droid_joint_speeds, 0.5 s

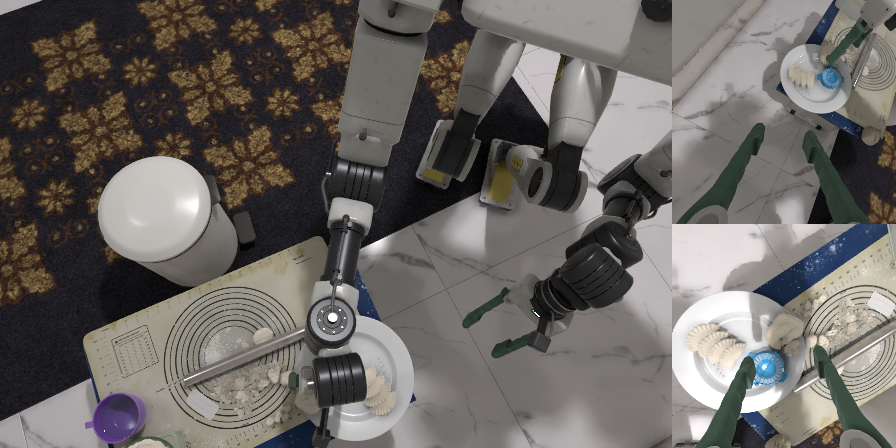R joints 78 -2 -9 74 -20 -102 8, 760 -221 352, 7 -12 -99, 35 -93 14, 90. L joints 45 -4 -28 126 -1 -96 2, 572 49 440, 41 -29 -87, -44 -89 9, 60. Torso joints 18. Camera 730 -208 1330, -29 -9 -95, -34 94 1

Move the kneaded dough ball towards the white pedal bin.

[0.24, 0.00, -0.07, -0.40, -0.09, 0.16, -0.18, 0.27, 0.00, 0.00, 0.00, 0.00, 0.00, 0.00, 0.00, 0.51, 0.000]
